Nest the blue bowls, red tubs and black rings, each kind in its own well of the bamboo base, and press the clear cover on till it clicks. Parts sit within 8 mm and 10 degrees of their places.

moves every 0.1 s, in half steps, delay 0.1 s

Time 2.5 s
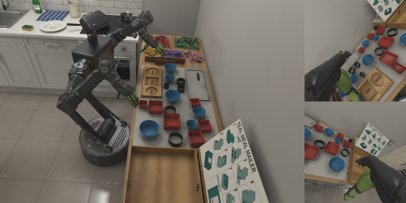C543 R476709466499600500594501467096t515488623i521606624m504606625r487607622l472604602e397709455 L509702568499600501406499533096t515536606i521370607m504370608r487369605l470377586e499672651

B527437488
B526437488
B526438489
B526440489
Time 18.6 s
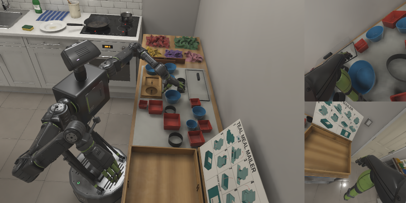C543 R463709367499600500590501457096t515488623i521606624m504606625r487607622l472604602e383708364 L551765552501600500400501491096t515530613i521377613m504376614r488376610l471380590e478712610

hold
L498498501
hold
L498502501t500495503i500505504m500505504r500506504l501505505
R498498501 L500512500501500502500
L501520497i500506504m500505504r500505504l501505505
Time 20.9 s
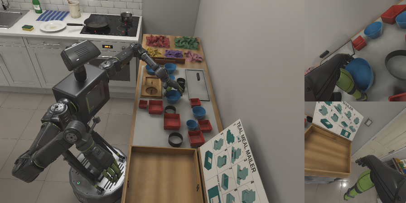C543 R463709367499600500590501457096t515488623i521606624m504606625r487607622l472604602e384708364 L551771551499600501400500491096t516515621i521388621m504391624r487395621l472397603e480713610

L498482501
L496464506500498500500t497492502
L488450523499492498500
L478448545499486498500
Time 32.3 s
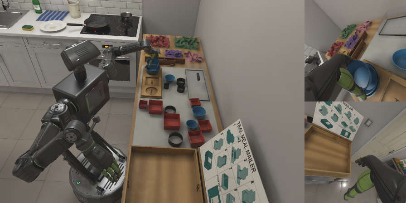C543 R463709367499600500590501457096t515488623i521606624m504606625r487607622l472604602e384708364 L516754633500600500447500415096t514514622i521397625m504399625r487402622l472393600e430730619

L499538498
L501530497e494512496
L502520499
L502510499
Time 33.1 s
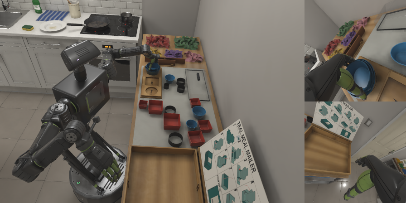C543 R463709367499600500590501457096t515488623i521606624m504606625r487607622l472604602e384708364 L515763633500600500447499415096t514514622i521397625m504399625r488402622l472393600e428733618

L500498500t499494502i500503501m500503500r500502500
L500500500t500500499i500501500m500501500r500500501
Lt500502499i500498499m500498500r500498500l500498498
L501494497t500503499i500496499m500495500r500495500l500496497
L504484489500502500500t500508496i500489495m500487496r500485496l500491493
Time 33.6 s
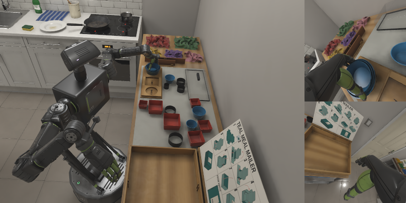C543 R463709367499600500590501457096t515488623i521606624m504606625r487607622l472604602e384708364 L515764633500600500447499415096t514515621i521397625m504398625r487401622l472392600e428733618

L514474476t501504498i500492496m500488496r500486496l500495497
L530474454500504500500m500493497l500501501
L546478430500506500500
L556484414500508500500m500501500e570484506
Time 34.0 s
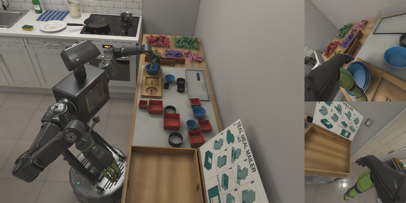C543 R463708367499600500590501457096t515488623i521606624m504606625r487607622l472604602e384708364 L520759626500600499445499416096t515520619i521388620m504386622r487387618l472388597e432731619

L558486409500510500500e575484502
L558488409500510500500t500500499e580478498
L559488411500508500500
L558492409500508500500
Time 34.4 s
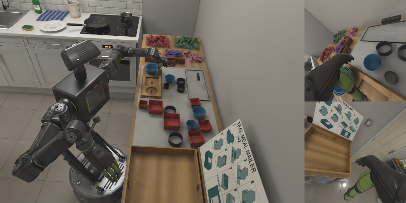C543 R463708367499600500590501457096t515488623i521606624m504606625r487607622l472604602e384708364 L533757607500600500440500420096t515519619i521387620m504387622r487387618l472389598e448726619

L558492409499508498500
L556494410497510499500
L556494410498510501500
L556496410500508500500
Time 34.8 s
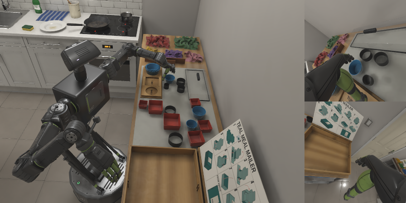C543 R463709367499600500590501457096t515488623i521606624m504606625r487607622l472604602e384708364 L545756587500600499435499424096t515519619i521387620m504387622r487387618l472389598e466718616

L558498409499508498500
L556498410499510498500
L557500411500510500500
L557502411500508500500
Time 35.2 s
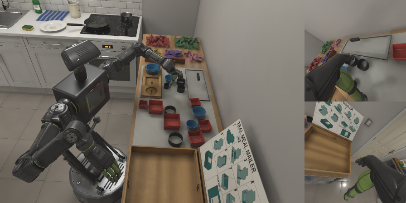C543 R463709367499600500590501457096t515488623i521606624m504606625r487607622l472604602e384708364 L558756567500600499430499429096t515519619i521387620m504387622r487387618l472389598e484709607

L555502412499508498500e570474430
L555504410499508498500e564474426
L555504412501510497500e559478421
L555506412499510498500
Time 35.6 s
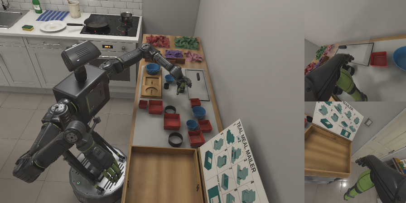C543 R463709367499600500590501457096t515488623i521606624m504606625r487607622l472604602e384709364 L571757548499600500426499433096t515519619i521387620m504387622r487387618l472389598e500704592

L555506412499508498500
L555508412499508498500
L555514412500508500500
L553516418500508500500
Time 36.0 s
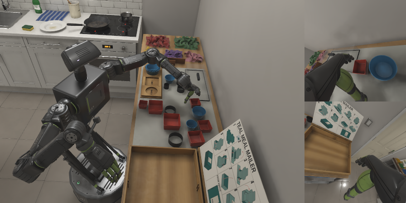C543 R463709366499600500590501457096t515488623i521606624m504606625r487607622l472604602e384709364 L584760529500600500421499438096t515519619i521387620m504387622r487387618l472389598e511702573

L548516424499508498500e526510410
L535510445499506498500
L521504469
L508502488499502498500
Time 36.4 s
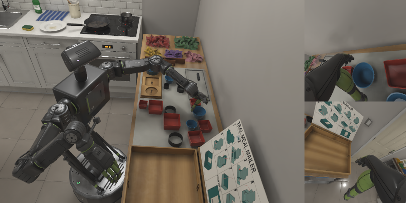C543 R463709366499600500590501457096t515488623i521606624m504606625r487607622l472604602e384708364 L593763514499600500419499442096t515519619i521387620m504387622r487387618l472389598e517704554

hold
hold
hold
hold
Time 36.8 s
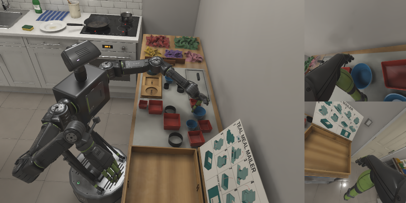C543 R463709366499600500590501457096t515488623i521606624m504606625r487607622l472604602e383708364 L594763513500600499418500443096t515519619i521387620m504387622r487387618l472389598e517705552

hold
L500498504
L499498507
L498498505
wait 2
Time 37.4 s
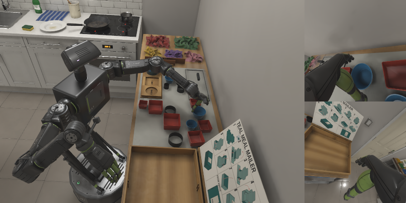C543 R463709366499600500590501457096t515488623i521606624m504606625r487607622l472604602e384708364 L594763513500600499418500443096t515519619i521387620m504387622r487387618l472389598e517705553

L500510500t500496503i500505503m500505503r500505503l500504503
L503522501502500499500
L501532502t500494503i500506503m500505503r500505503l500504503
L501534502t500492503i500506503m500505502r500505501l500506504
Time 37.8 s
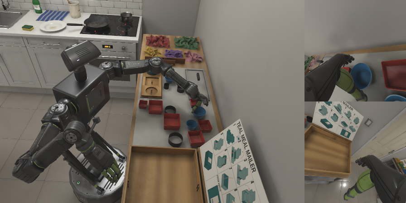C543 R463709366499600500590501457096t515488623i521606624m504606625r487607622l472604602e384708364 L594766513500600500418500443096t515517621i521391622m504391624r487390620l472392600e517706552

L498526501m500505501r500506501
L498514501i500504501m500505500
L498504501t500497501i500505501m500504500r500506500l500503502
Lt500494501m500505500r500505500l500504502
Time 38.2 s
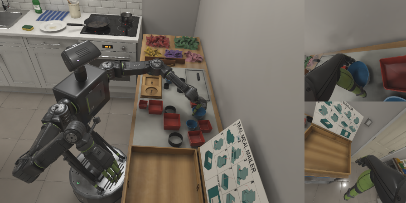C543 R463709366499600500590501457096t515488623i521606624m504606625r487607622l472604602e384708364 L594772513500600500418500443096t515510624i521398626m504397625r487397622l472398604e518709551

Lt500499500i500496499m500505500r500505500
Lm500505500r500505500
Lt500501500m500505500r500505500l500501501
Lt500496501i500499500m500501500r500501500l500502501
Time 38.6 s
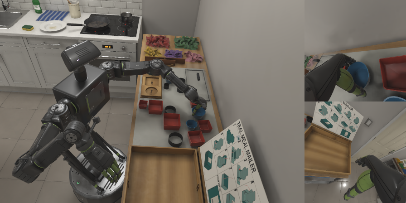C543 R463709366499600500590501457096t515488623i521606624m504606625r487607622l472604602e384708364 L594772513500600500418500443093t515509624i521399626m504402625r488402622l472402605e518709551

Lt500489502i500503501
Lt500483503i500505502m500501500
Li500506501m500505500
Li500506502m500508501r500501500
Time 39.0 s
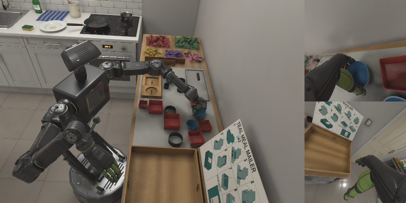C543 R463709366499600500590501457096t515488623i521606624m504606625r487607622l472604602e384708364 L594772513500600500418500443090t516505625i521398626m504400625r488404622l472405607e518709551

Lr500503500
hold
Lr500503500
hold
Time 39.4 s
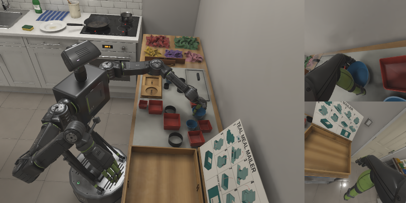C543 R463709366499600500590501457096t515488623i521606624m504606625r487607622l472604602e384708364 L594772513500600500418500443089t516505625i521400626m503401626r487405621l472405607e518709551

hold
L497482503
L496462506t498487502i500504501r500501500
L489436516500498500500e496466515
L480422529e490458533
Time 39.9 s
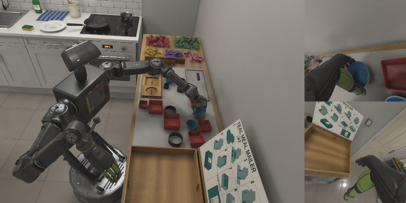C543 R463709366499600500590501457096t515488623i521606624m504606625r487607622l472604602e384708364 L594767514500600500418500442089t515505625i521400626m503401626r487405621l472405607e517708552

L464432553500496500500e485464559
L452452574500492500500
L446466587498492501500
L443470589499492503500
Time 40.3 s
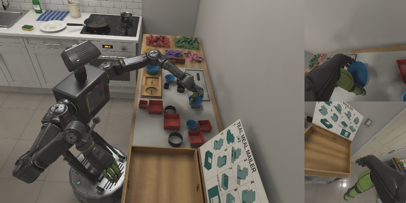C543 R463709366499600500590501457096t515488623i521606624m504606625r487607622l472604602e384709364 L586754526501600500421501439089t515505625i521400626m503401626r487405621l472405607e514700565

L441476589501492502500
L441482589500492500500
L439490590500490500500e450508579
L439496590501490502500e442512578
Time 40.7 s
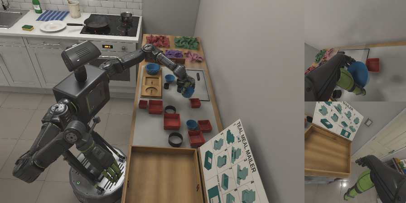C543 R463709367499600500590501457096t515488623i521606624m504606625r487607622l472604602e384709364 L574750545501600500425501434089t515505625i521400626m503401626r487405621l472405607e504701585

L439498590501492502500e440520572
L440500592501492502500
L439500590501492502500
L441500589500492500500
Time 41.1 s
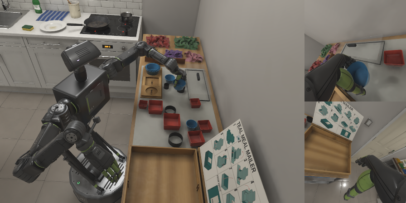C543 R463709367499600500590501457096t515488623i521606624m504606625r487607622l472604602e384709364 L561750565500600500429500430089t515505625i521400626m503401626r487405621l472405607e491705601

L441500589500492500500
L439500590500490500500t500488502i499504501m501507500r501502501
L439498590501490502500
L439496590501492502500
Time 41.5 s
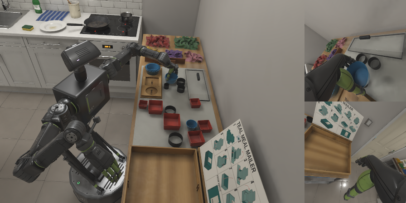C543 R463709367499600500590501457096t515488623i521606624m504606625r487607622l472604602e384709364 L548750584500600500434500425090t515505625i521400626m504401626r488405622l472405607e475714613

L439496590500492500500e421548524
L441496589500492500500e422548517
L440498588501492502500e424546512
L440500588500490500500
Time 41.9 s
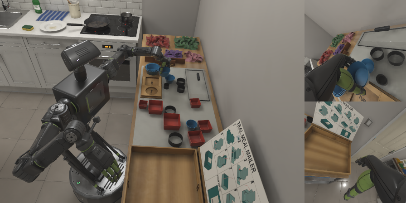C543 R463708367499600500590501457096t515488623i521606624m504606625r487607622l472604602e384708364 L535750604500600500438500421090t515505625i521400626m504402626r488405622l472405607e457724618

L441502589500490500500
L441500589500492500500
L443502584501492502500
L448504575503492501500e449522494
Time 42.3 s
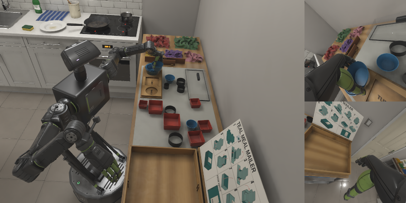C543 R463709367499600500590501457096t515488623i521606624m504606625r487607622l472604602e384708364 L522750623500600499444499417090t515505625i521400626m504402626r488405622l472405607e441731619

L463504556502494499500
L478502534
L491500515
L497498503501498502500
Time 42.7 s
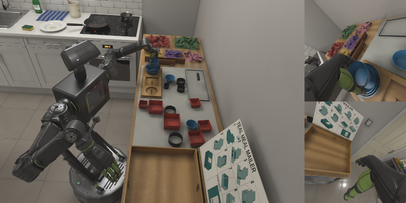C543 R463708367499600500590501457096t515488623i521606624m504606625r487607622l472604602e384709364 L515751634500600500446500416090t515505625i521400626m504402626r488405622l472405607e433735618

hold
hold
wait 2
L501498497
L502498495
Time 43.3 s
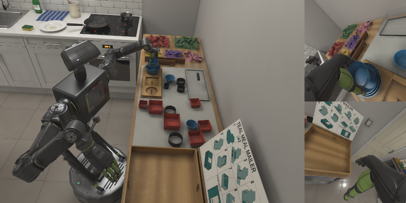C543 R463709367499600500590501457096t515488623i521606624m504606625r487607622l472604602e384709364 L515751634500600500447500415090t515505625i521400626m504402626r488405622l472405607e432735618

hold
hold
hold
L498506495
L497516493499500498500
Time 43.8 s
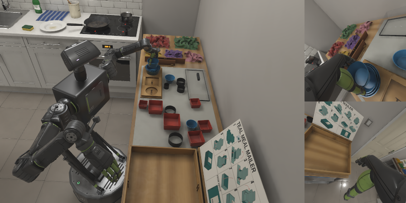C543 R463709367499600500590501457096t515488623i521606624m504606625r487607622l472604602e384709364 L515751633500600500447500415090t515505625i521400626m504402626r488405622l472405607e433735618

L498530495
L498540496501500497500
L499540498
L502530499e491514495
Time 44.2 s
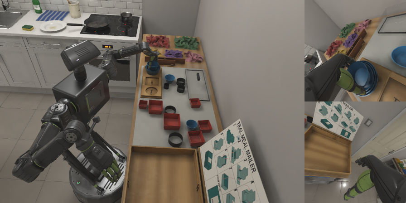C543 R463709367499600500590501457096t515488623i521606624m504606625r487607622l472604602e384709364 L515759632501600500447501415090t515505625i521400626m504402626r488405622l472405607e430736617

L502520499
L500512500
L499504498
hold
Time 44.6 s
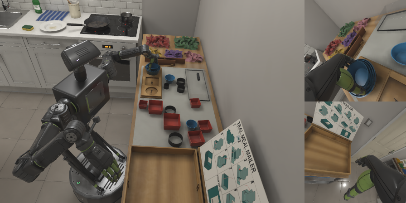C543 R463709367499600500590501457096t515488623i521606624m504606625r487607622l472604602e384709364 L515763633501600500447501415090t515505625i521400626m504402626r488405622l472405607e428738616

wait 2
Lt500494501i500502501m500503500r500501500
L502500499t501500500i500501500m500501500r500500501l500499500
Lt500502500i500498500m500498500r500498500l500498499
L501494497t500503499i500495498m500495500r500495500l500496498
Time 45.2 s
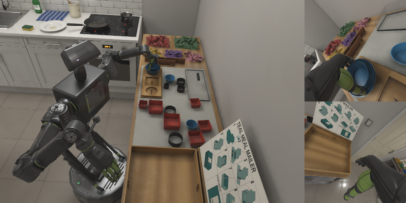C543 R463709367499600500590501457096t515488623i521606624m504606625r487607622l472604602e384709364 L515763633501600500447501415091t516507624i521400626m504401626r488405622l472405607e428738616

L504484494500502500500t499504499i500492497m500491500r500489499l500491496
L513476490500506500500i500495498m500493499r500490499l500492495
L533478475500512500500t500503499r500493499
L552484460501516502500
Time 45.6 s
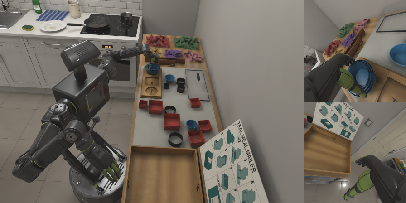C543 R463709367499600500590501457096t515488623i521606624m504606625r487607622l472604602e384709364 L516761631501600500445501416096t515511623i521394624m504394625r488395622l472397603e430737617

L569492448501522502500e556484508
L577500442500526500500e563482505
L578506439498526501500e563478503
L576512440500526500500e562474501
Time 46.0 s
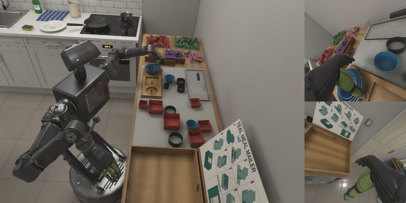C543 R463709367499600500590501457096t515488623i521606624m504606625r487607622l472604602e384709364 L530759621500600500433500426096t515513623i521393623m504392625r488393621l473398603e441733618

L572514444500524500500e556476499
L562516451500522500500
L545510463499516498500
L527508477499510498500
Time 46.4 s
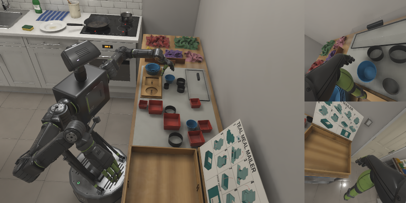C543 R463709367499600500590501457096t515488623i521606624m504606625r487607622l472604602e384709364 L545763609499600500421499439096t515513623i521393623m504392625r488392621l473398603e454728618

L510502489
L501498497
hold
L498498501
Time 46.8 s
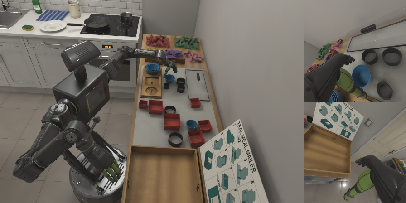C543 R463709367499600500590501457096t515488623i521606624m504606625r487607622l472604602e384709364 L549764606500600500418500443096t515513623i521393623m504392625r488392621l473398603e457726618

hold
hold
hold
L498498501
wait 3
L499510498t500496501i500503501m500505500r500505500l500505503
L501522497
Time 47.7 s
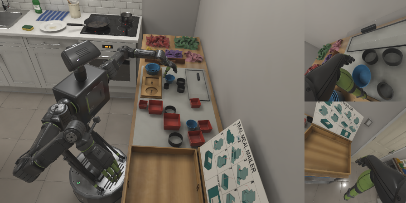C543 R463709367499600500590501457096t515488623i521606624m504606625r487607622l472604602e384709364 L549764607500600500418500442096t515513623i521394624m504393625r488393621l473398603e457726618

L502530499t500490501r500506500l500505502
L500532500t499491501i500501501m500506501r500506500l500504502
L500524500502500499500t499493501i500508501m500507501r500506500l500505502
L498514501t500494500r500506500l499505502
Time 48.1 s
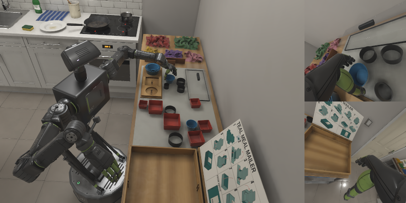C543 R463709367499600500590501457096t515488623i521606624m504606625r487607622l472604602e384709364 L549771607500600500418500442089t515503624i521396625m504400625r488401621l473406608e456726618

L499504498t500495500m500505500r500506500
Lt500496500i500504500m500505500r500506500l500506501
Lt500501500i501500500r500506500
Lt500496500i500501500m501500500r500502500l500496499
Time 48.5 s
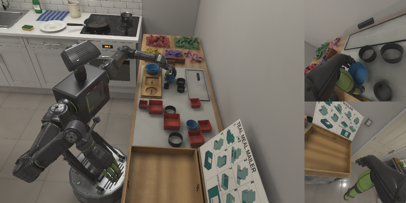C543 R463709367499600500590501457096t515488623i521606624m504606625r487607622l472604602e384709364 L549772607500600501418500442079t515499624i521405625m504405625r488409621l473413610e456726618

Lt500489501i500503501
Lt500484501i500507501m500501500
Lt500486500m500504500
Lr500503500
L498496501i499508501m500505500
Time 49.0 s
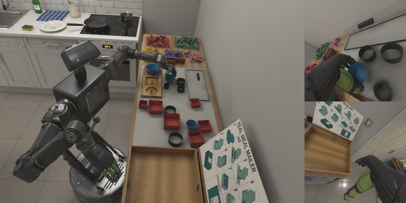C543 R463709367499600500590501457096t515488623i521606624m504606625r487607622l472604602e384709364 L549772607500600500418500442076t515496625i521404626m504404625r488409621l472409608e456726618

L498480501
L493460503r500502500e497508499
L476438515e485514500
L456426530e470518502
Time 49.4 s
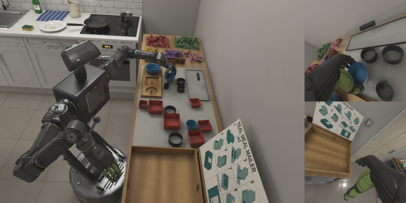C543 R463709367499600500590501457096t515488623i521606624m504606625r487607622l472604602e384709364 L548767607500600500418500442076t515496624i521405626m504405625r488410621l472409608e456726618

L441426544498500501500e455526502
L429434551e448528501
L419458560e436528500
L413482565e428534495
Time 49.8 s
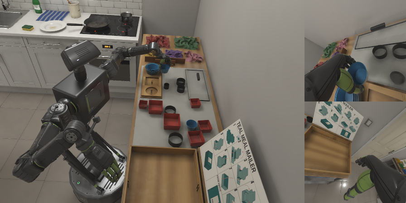C543 R463709367499600500590501457096t515488623i521606624m504606625r487607622l472604602e384708364 L535752617500600499418500442076t515496624i521405626m504405625r488410621l472409608e447731619

L412494563e423534490
L420498557e433528488
L441500544
L464500527
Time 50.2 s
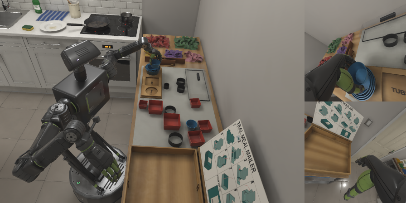C543 R463709367499600500590501457096t515488623i521606624m504606625r487607622l472604602e384709364 L517751630500600499418500442076t515496624i521405626m504405625r488410621l472409608e431738617

L485500511
L496500502
hold
hold
